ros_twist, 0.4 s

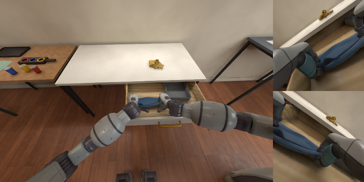R 592 -234 32, 17 1 -99, 99 1 17, 3, tips 24 43 154, 30 67 155, 5 65 154. L 591 -10 35, 17 -1 -99, -99 -1 -17, 6, tips 21 -35 154, 30 -61 154, 7 -62 153. Base. Camera 192 -4 748, 60 -3 -80, -5 -100 0

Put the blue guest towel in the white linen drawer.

right_twist: {linear: {x: -0.015, y: 0.000, z: 0.002}, angular: {x: 0.00, y: 0.00, z: 0.00}}
right_gripper: {position: 0.055}
right_thumb: {thumb_x: -0.007, thumb_y: -0.095, thumb_z: 0.014}
right_index: {index_x: -0.001, index_y: 0.079, index_z: 0.004}
right_middle: {middle_x: 0.000, middle_y: 0.062, middle_z: 0.003}
left_twist: {linear: {x: -0.015, y: 0.001, z: 0.000}, angular: {x: 0.00, y: 0.00, z: 0.00}}
left_gripper: {position: 0.054}
left_thumb: {thumb_x: -0.005, thumb_y: 0.077, thumb_z: 0.012}
left_index: {index_x: -0.001, index_y: -0.087, index_z: 0.004}
left_middle: {middle_x: -0.003, middle_y: -0.067, middle_z: 0.003}
cmd_vel: {linear: {x: 0.000, y: 0.000}, angular: {z: 0.000}}
